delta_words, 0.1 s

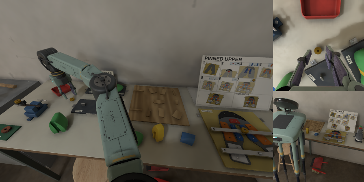R -426 439 507, 0 100 0, 61 0 79, 44. Base. Camera 490, 0 63 77, 100 0 0

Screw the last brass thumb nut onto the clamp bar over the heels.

R right 1 down 15 near 1 B500500500
